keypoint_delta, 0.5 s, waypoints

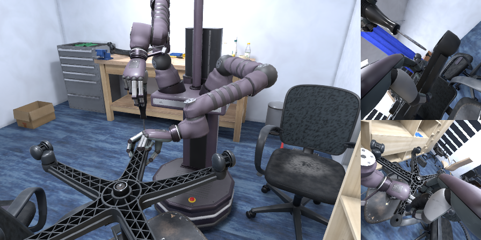R -143 290 818, 0 100 2, -10 2 -99, 27, tips 20 19 140, 23 62 141, 6 62 140, -9 37 57, -23 36 52. L -156 486 741, -58 77 -28, 81 57 -10, 44, tips 16 -9 140, 24 -66 142, 7 -70 141, -9 -36 58, -23 -36 52. Camera 1370, 0 41 91, 100 0 0

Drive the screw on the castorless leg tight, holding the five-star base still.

R500493502471502469530500522t497525493i498486495m500489495r500500500l500500500 L499500500490492501513509499t501468493i497516496m498517494r500500500l500500500
